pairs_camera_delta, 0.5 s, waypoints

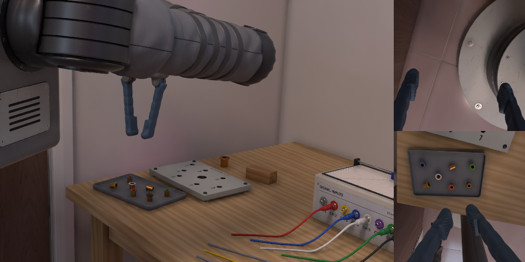R -122 -1 1405, -9 98 16, 86 16 -48, 23. L -611 696 1269, 1 93 36, 74 24 -63, 124. Camera 1304, 4 -97 -26

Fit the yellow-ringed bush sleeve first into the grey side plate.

R: position x=-38 y=+50 z=+58 rotation rx=-2.8 ry=+52.6 rz=+15.6 | L: position x=+0 y=+0 z=+0
